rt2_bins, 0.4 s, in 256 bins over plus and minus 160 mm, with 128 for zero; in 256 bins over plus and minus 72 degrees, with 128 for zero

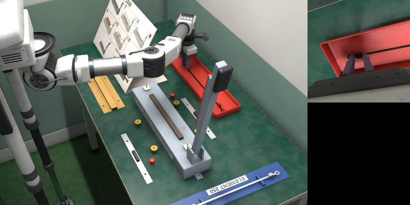R 825 238 19, 0 2 -100, 15 -99 -2, 24. Base. Camera 359 -1028 1055, 17 71 -69, 96 -27 -3

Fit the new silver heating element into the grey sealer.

0 128 128 133 128 128 128 198 128 128 128
